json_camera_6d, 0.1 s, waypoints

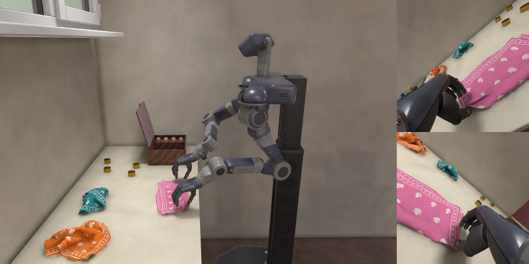R -95 238 1632, -21 94 28, -98 -19 -9, 31, tips 15 23 125, 21 68 125, 4 70 126, -13 69 122, -28 69 110. L -70 317 1373, -21 94 28, 98 19 8, 33, tips 15 -23 125, 21 -71 125, 4 -70 125, -13 -70 122, -29 -71 110. Base. Camera 1542, 0 -96 -29
{"right": {"position": [-0.095, 0.238, 1.632], "rotation": [0.025, 0.294, -0.955, -0.977, -0.195, -0.086], "gripper": 0.031, "thumb": [0.015, 0.023, 0.125], "index": [0.021, 0.068, 0.125], "middle": [0.004, 0.070, 0.126], "ring": [-0.013, 0.069, 0.122], "little": [-0.028, 0.069, 0.110]}, "left": {"position": [-0.070, 0.317, 1.373], "rotation": [-0.023, -0.293, 0.956, 0.977, 0.195, 0.083], "gripper": 0.033, "thumb": [0.015, -0.023, 0.125], "index": [0.021, -0.071, 0.125], "middle": [0.004, -0.070, 0.125], "ring": [-0.013, -0.070, 0.122], "little": [-0.029, -0.071, 0.110]}, "base": [0.000, 0.000, 0.000]}

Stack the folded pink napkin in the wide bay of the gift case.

{"right": {"position": [-0.095, 0.238, 1.632], "rotation": [0.025, 0.293, -0.956, -0.976, -0.199, -0.087], "gripper": 0.035, "thumb": [0.015, 0.022, 0.124], "index": [0.021, 0.072, 0.125], "middle": [0.004, 0.071, 0.126], "ring": [-0.012, 0.072, 0.122], "little": [-0.028, 0.074, 0.109]}, "left": {"position": [-0.070, 0.317, 1.373], "rotation": [-0.022, -0.292, 0.956, 0.976, 0.199, 0.084], "gripper": 0.035, "thumb": [0.015, -0.022, 0.124], "index": [0.021, -0.072, 0.125], "middle": [0.004, -0.072, 0.125], "ring": [-0.013, -0.071, 0.122], "little": [-0.028, -0.072, 0.109]}, "base": [0.000, -0.001, 0.000]}
